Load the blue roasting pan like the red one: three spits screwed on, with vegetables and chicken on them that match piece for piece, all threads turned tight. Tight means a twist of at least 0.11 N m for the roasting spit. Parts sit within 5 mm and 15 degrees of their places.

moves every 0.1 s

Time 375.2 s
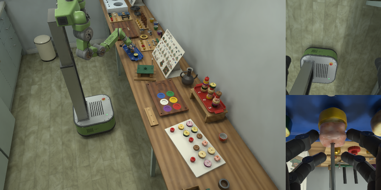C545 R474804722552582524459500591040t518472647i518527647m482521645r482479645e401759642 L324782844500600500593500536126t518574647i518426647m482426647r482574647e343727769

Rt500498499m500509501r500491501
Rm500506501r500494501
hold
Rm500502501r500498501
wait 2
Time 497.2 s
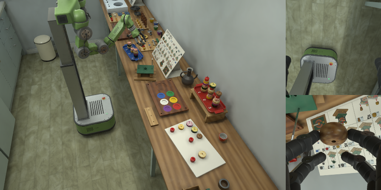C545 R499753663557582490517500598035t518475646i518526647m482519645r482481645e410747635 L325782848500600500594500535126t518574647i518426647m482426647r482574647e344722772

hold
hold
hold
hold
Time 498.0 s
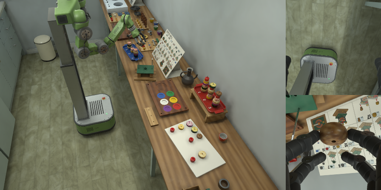C545 R499753663557582490517500599035t518475646i518526647m482519645r482481645e410747635 L325782847500600500594500535126t518574647i518426647m482426647r482574647e343722772

R495502509500496500500
R489505523500492500500
R482509538500487500500
R477512548500483500500
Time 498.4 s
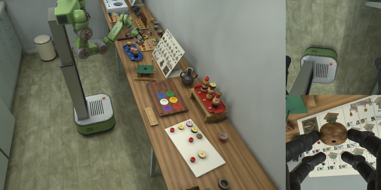C545 R495756672557582496506500600035t518475646i518526647m482519645r482481645e408748636 L325782847500600500594500535126t518574647i518426647m482426647r482574647e344722772

R475513552500481500500t501504499i499491498
R475513554501480500500
R475513554501480501500
R475514554501480501500
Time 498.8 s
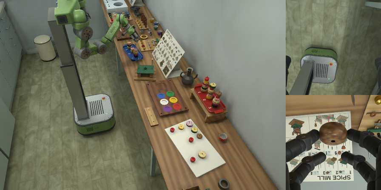C545 R484762697556582512477501597035t519475647i518525647m482519645r482481645e405751641 L325782847500600500594500535126t518574647i518426647m482426647r482574647e344722772

R476513553501484500500
R477513548501488500500
R481511538500493500500
R487507525
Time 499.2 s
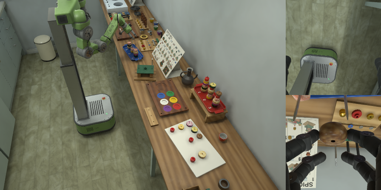C545 R475768718553582522460501592035t519475647i518525647m482519645r482481645e404751647 L325782848500600500594500535126t518574647i518426647m482426647r482574647e344722772

R494503511501499500500
hold
R500499498
hold
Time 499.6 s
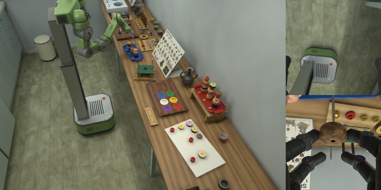C545 R474769722552582523459500591035t519475647i518525647m482519645r482481645e404751649 L325782847500600500594500535126t518574647i518426647m482426647r482574647e344722772

R499500499
R499505499
R500510499
R500513499
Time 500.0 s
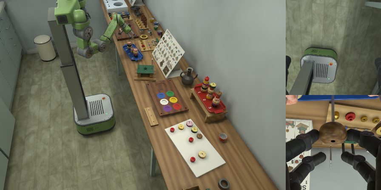C545 R474771722552582523459500591035t519475647i518525647m482519645r482481645e403752648 L325782848500600500594500535126t518574647i518426647m482426647r482574647e344722772

R500515498
R499524498
R499534499
R499543499
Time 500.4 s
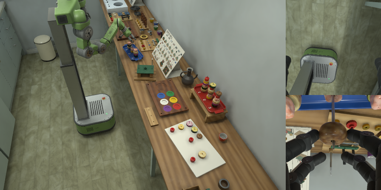C545 R474782722552582523459500591035t519475647i518525647m482519645r482481645e402756646 L325782847500600500594500535126t518574647i518426647m482426647r482574647e344722772

R499544498
R499535498
R499522499t499504499i501494499
R499511499t500501500i500498500
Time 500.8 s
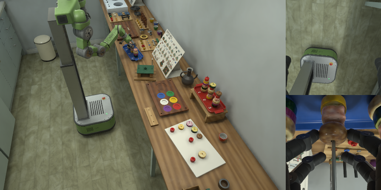C545 R474797722552582523459500591035t519475647i518525647m482519645r482481645e400761644 L325782847500600500594500535126t518574647i518426647m482426647r482574647e344722772

Rt500499500i500501500m500501500r500499500
Rt501499500i500501500m500502500r500498500
Rt500498500i500502500m500503500r500497500
Rt500498500i500502500m500503500r500497500
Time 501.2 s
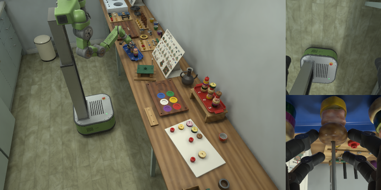C545 R474798722552582523459500591040t519472647i518528647m482521645r482478645e400762643 L325782847500600500594500535126t518574647i518426647m482426647r482574647e344722772

Rt500495500i500505500m500508501r500492501
Rt500495500m500509501r500491501
Rt500497500m500508501r500492501
hold
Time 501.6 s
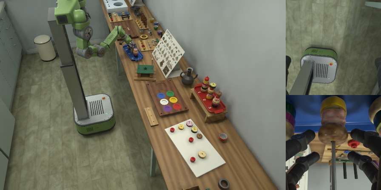C545 R474798722552582523459500591049t519468647i518532647m482530646r482470646e400762643 L325782847500600500594500535126t518574647i518426647m482426647r482574647e344722772

Rm500503500
hold
Rr500499500
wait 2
R489495493
R478489486t500498499i500503499m500502500r500497500
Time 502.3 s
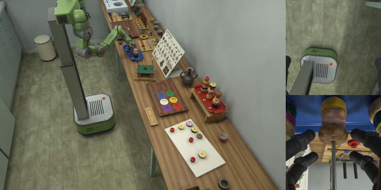C545 R473797721552582523459500591049t519468647i518532647m482532646r482468646e399762642 L325782848500600500594500535126t518574647i518426647m482426647r482574647e344722772

R475482474t500495499i500505499m500505500r500495500
R480474462t500495500i500505500r500495500e485502472
R497470451e489501473
R514469446
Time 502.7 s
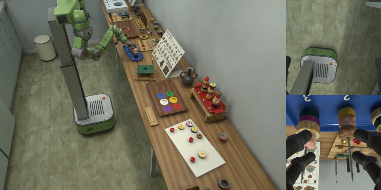C545 R465787706553582524459500591059t519463646i518537647m482537646r482463646e393763631 L325782847500600500594500535126t518574647i518426647m482426647r482574647e344722772

R525469447
R531468449
R536468453
R540467457
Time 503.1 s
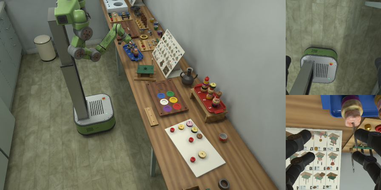C545 R478774685552582524459500591059t519462647i518537647m482537646r482463646e394760626 L325782847500600500594500535126t518574647i518426647m482426647r482574647e343722772

R544468461
R546469463
R547470467
R544472471
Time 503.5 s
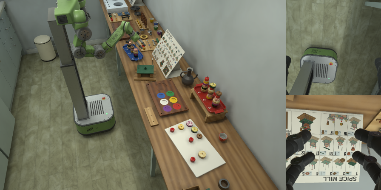C545 R497760669552582524459500591059t519462647i518537647m482537646r482463646e407752628 L325782847500600500594500535126t518574647i518426647m482426647r482574647e343722772

R534478478
R523485485
R510492492500500499500
R502497497
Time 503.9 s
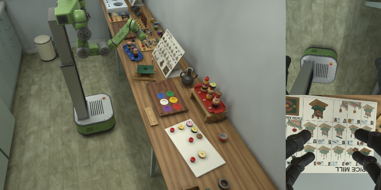C545 R508754662552582524459500591059t519462647i518537647m482537646r482463646e416747628 L326782847500600500594500535126t518574647i518426647m482426647r482574647e343722772

hold
hold
hold
B500497500
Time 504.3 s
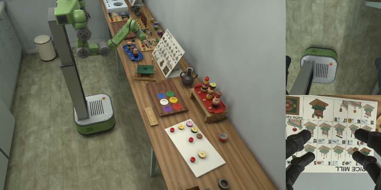C545 R508754662552582523459500591059t519462647i518537647m482537646r482463646e416747628 L325782847500600500594500535126t518574647i518426647m482426647r482574647e343722772

B500492500
B500485500
B500479500
B500473500
